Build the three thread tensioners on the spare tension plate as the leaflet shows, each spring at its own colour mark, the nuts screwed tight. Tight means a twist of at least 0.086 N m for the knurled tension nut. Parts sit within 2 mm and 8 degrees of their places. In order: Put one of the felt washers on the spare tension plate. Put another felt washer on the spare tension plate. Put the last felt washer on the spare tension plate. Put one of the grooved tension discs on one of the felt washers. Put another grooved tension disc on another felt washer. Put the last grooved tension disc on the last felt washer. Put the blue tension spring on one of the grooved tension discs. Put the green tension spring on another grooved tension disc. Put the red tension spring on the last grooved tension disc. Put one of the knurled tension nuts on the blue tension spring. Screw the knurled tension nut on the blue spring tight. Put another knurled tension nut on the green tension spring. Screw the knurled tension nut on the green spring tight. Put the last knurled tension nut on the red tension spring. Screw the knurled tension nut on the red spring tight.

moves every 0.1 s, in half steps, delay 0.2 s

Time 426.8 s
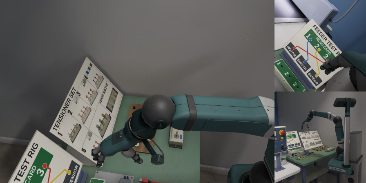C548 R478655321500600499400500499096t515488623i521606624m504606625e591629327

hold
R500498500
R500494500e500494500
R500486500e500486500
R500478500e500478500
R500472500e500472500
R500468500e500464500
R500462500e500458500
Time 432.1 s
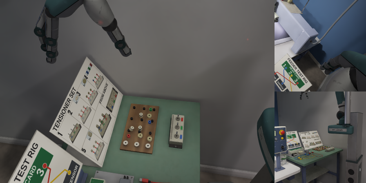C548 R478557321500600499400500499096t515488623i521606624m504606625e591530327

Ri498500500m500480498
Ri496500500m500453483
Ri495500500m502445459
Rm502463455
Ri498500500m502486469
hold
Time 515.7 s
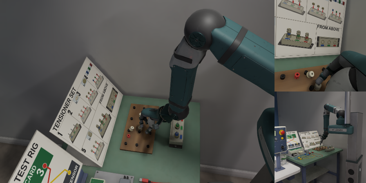C548 R493720389473594481444500583012t515528625i516566626m506543574e537584371

R452520489500492500500
R471516494
R486508496
R497504498
R501500498502500501500
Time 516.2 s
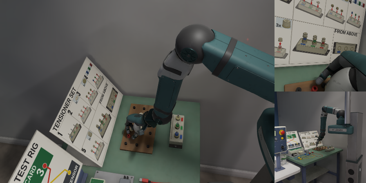C548 R479725386474594479439501579012t515528625i516566626m506543574e531591367

R502500501
hold
R500500500500500500500
hold
R496502507
R490508520500502500500
R487518525500504500500
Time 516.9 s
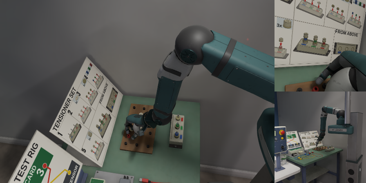C548 R479726386473594480439500579012t515528625i516566626m506543574e531591366

R487528525
R492534516500502500500
R495532508
R500526504
R501520503
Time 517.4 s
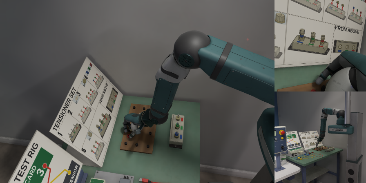C548 R476731391473594480440500580012t515528625i516566626m506543574e531598369

R501510503
hold
hold
R500500500t500506500i500494500
R500502500
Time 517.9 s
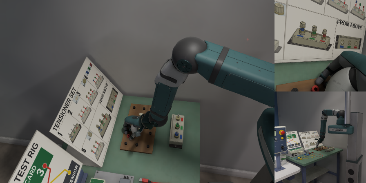C548 R476735391473594480440500580012t515528625i516566626m506543574e530602369

Rt500505500i500493500
Rt500505500i501493500
Rt500505500i501493500
Rt500504498i501495498m500500499
Rt500508497i501492496m500500498
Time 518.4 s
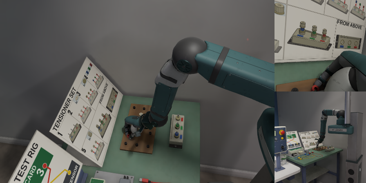C548 R476735391473594480440500580003t516533625i516559627m506543574e530602369

Rt500510497i501491496m500500497
Rt500509497i501493497m500500497
Rt500505499i500496499m500500497
Ri501496499m500500497
Rm500500497
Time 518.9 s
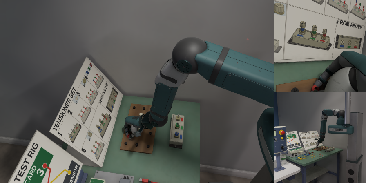C548 R476736391473594480440500580002t515534624i516558625m507544571e530602369

Rm500500497
R500498500
R503486499
R508470503500502500500
R522456507500504500500
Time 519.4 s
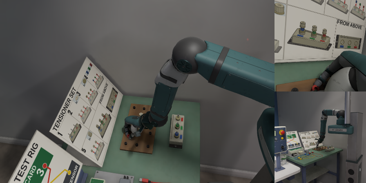C548 R476735391473594480440500580003t515533625i516558626m507544567e530602369

R538446512500506500500
R559444515500510500500
R576448521500512500500t501506498i501494498
R588456524500514500500t501507498i501493498m500500499
R592464526500516500500t501508497i501492497m500501498
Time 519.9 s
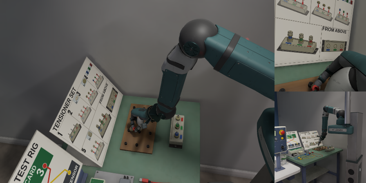C548 R486723394472594482445500584003t515533625i516558626m507544567e534590371

R595472529498518499500t501509497i501491497m500500497
R598476528498520499500t501510497i501490496m500501497
R600482529500522500500
R601490530500522500500
R597498530501522498500
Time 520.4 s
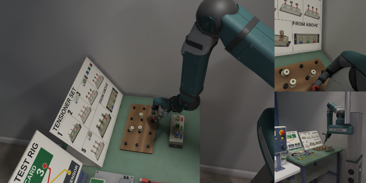C548 R510714401469594486459500591002t516534624i516558625m507545564e545579378

R589504527501520498500
R575510523499518497500
R559516518498514499500
R538518512500510500500t501507498i501493498
R522518507t501505499i501496499m500500501
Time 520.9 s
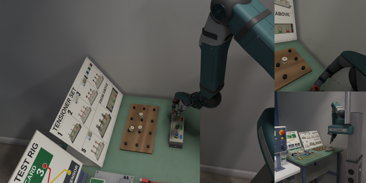C548 R532715408467594492476500597002t516534624i516557625m507545563e556578388

R510512504m500499502
hold
R502500501500500500500m500499502
hold
hold
hold
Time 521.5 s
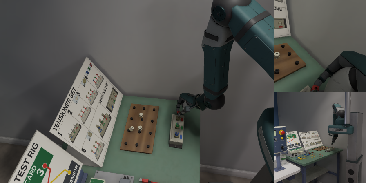C548 R536718409467594494480500598002t516534624i516558626m507544566e558582392

R498504499
R498508499
R499508497
R500508500
R500510500
R500512500
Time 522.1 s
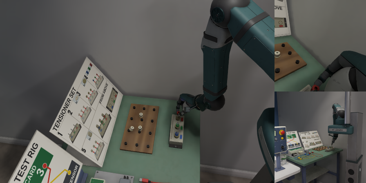C548 R536719409467594493480500598002t516534624i516558626m507544566e557583392

R500514500
R500516500
R500518500
R500516500
R500512500
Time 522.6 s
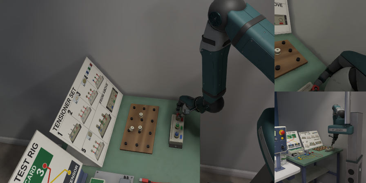C548 R536723409467594493480500598002t516534624i516558626m507544566e557586393

R500508500
hold
R500502500
hold
hold
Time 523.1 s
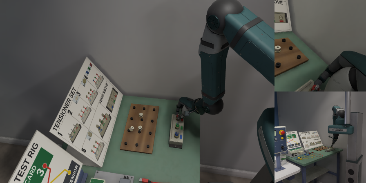C548 R536725409467594493480500598002t516534624i516558625m507544566e556589394

Rt500504499i500496499m500500501
Rt500501500i500499500m500500501
Rt500499500i500501500m500500499
Rt500497500i500503500m500500499
Rt500495500i500505500
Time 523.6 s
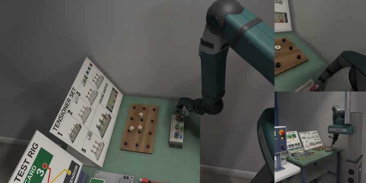C548 R536725409467594493480500598003t516533625i516559626m507544567e556589394

Rt500495500i499506500m500499503
Rt499498500i499504500m500500505
hold
Rm499501504
R500498500
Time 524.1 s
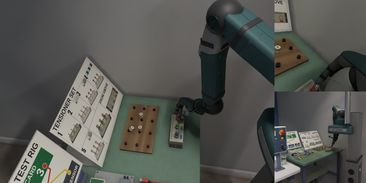C548 R536725409467594493480500598011t515528625i515565626m507543569e556589394

R500496500m500500502
R500486500m500500502
R498474499t500497500i500502500
R481466493501492498500
R459462486505482496500m500500501
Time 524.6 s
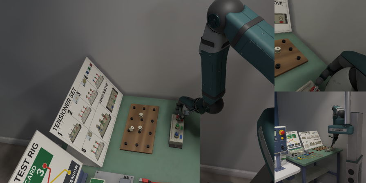C548 R536723409467594493480500598011t515528625i515566626m506544573e556588394

R434472480506474494500
R417486474506468494500
R407500471509466494500
R404508469509464494500
R402514468509466494500
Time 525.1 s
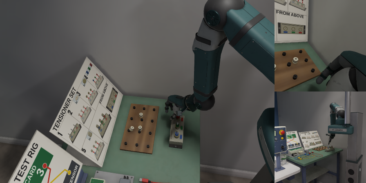C548 R522717404473596492460497592015t515525625i515568626m506544574e551580386

R403520466510466495500
R411524468509470496500
R427526474507476497500
R448522482506484499500
R468520487503490499500
